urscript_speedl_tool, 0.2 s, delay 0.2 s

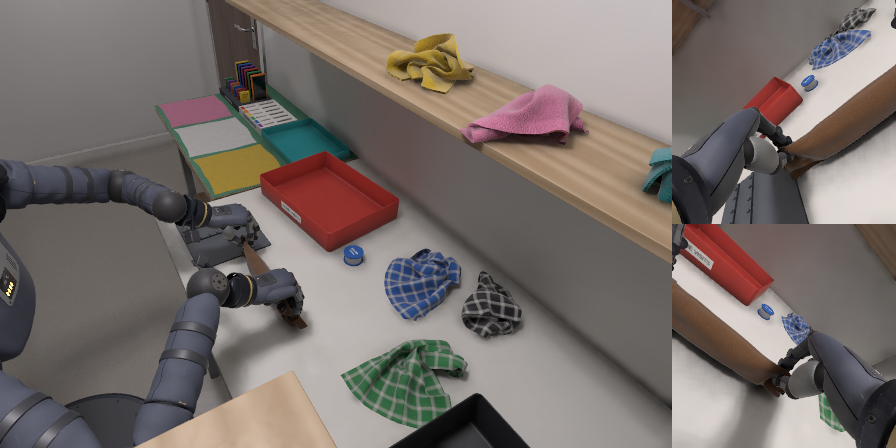R -95 723 634, 27 95 15, 75 -31 59, 0, tips 17 36 124, 21 52 126, 8 51 126, -13 47 121, -27 49 109. L -209 723 833, 27 95 16, -86 31 -40, 0, tips 14 -36 125, 24 -49 125, 6 -52 125, -10 -43 56, -22 -42 51. Base. Camera 1588, 1 62 78, 100 -1 0

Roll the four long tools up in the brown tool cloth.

speedl(in_tool([0.004, -0.017, 0.013, 0.28, 0.02, -0.01]), a=5) # right
rq_move(255) # right
set_thumb([0.000, 0.000, 0.000]) # right
set_index([0.000, 0.000, 0.000]) # right
set_middle([0.000, 0.000, 0.000]) # right
set_ring([0.000, 0.000, 0.000]) # right
set_little([0.000, 0.000, 0.000]) # right
speedl(in_tool([-0.001, 0.016, 0.013, -0.24, 0.02, 0.01]), a=5) # left
rq_move(255) # left
set_thumb([0.000, 0.000, 0.000]) # left
set_index([0.000, 0.000, 0.000]) # left
set_middle([0.000, 0.000, 0.000]) # left
set_ring([0.000, 0.000, 0.000]) # left
set_little([0.000, 0.000, 0.000]) # left
set_base([0.000, 0.000, 0.00])
